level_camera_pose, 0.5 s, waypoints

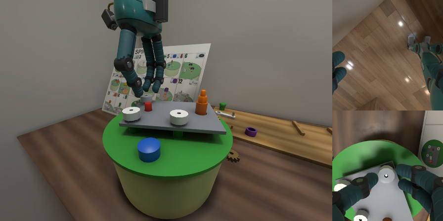R -42 47 222, -1 100 -1, 42 2 91, 24, tips 0 -21 145, 12 18 146, -12 21 147. L -437 -86 -104, -1 100 1, 95 0 30, 112, tips 0 65 146, 12 -64 147, -12 -64 147. Base. Head -18 24. Camera 216, 0 41 91, 100 0 0
R489512305499600499542502591024t500500500i500500500m500500500 L391479224499600501595500530112t500500500i500500500m500500500 B500500500 E500500

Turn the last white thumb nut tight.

R490512304499600499480501598025i500502500 L391478224t500501500
